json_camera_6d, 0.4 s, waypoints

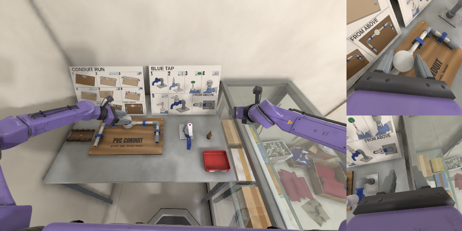R 301 -18 649, 0 -6 100, 100 -1 0, 46. L -272 14 785, 61 17 77, 51 67 -55, 56. Base. Camera 678, 0 -64 -77
{"right": {"position": [0.301, -0.018, 0.649], "rotation": [-0.007, -0.998, -0.061, 1.000, -0.007, 0.002], "gripper": 0.046}, "left": {"position": [-0.272, 0.014, 0.785], "rotation": [0.609, -0.726, -0.320, 0.506, 0.666, -0.548], "gripper": 0.056}, "base": [0.000, 0.000, 0.000]}

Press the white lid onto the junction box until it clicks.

{"right": {"position": [0.301, -0.018, 0.648], "rotation": [-0.007, -0.998, -0.061, 1.000, -0.007, 0.002], "gripper": 0.046}, "left": {"position": [-0.271, 0.025, 0.799], "rotation": [0.619, -0.717, -0.320, 0.498, 0.673, -0.546], "gripper": 0.046}, "base": [0.000, 0.000, 0.000]}
